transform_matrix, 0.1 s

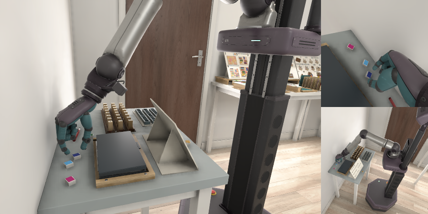R 696 -26 32, 0 -1 -100, 99 17 0, 15, tips 14 26 124, 15 68 125, 6 43 74, -10 40 66, -21 39 59. Base. Camera 774 505 300, -52 -81 -28, -85 53 5
matrix: -0.167 0.986 -0.002 0.696 0.986 0.167 -0.011 -0.026 -0.011 -0.004 -1.000 0.032; gripper: 0.015; thumb: 0.014 0.026 0.124; index: 0.015 0.068 0.125; middle: 0.006 0.043 0.074; ring: -0.010 0.040 0.066; little: -0.021 0.039 0.059
base: 0.000 0.000 0.000

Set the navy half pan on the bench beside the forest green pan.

matrix: -0.176 0.984 0.003 0.697 0.984 0.176 0.000 -0.024 0.000 0.003 -1.000 0.031; middle: 0.006 0.044 0.074
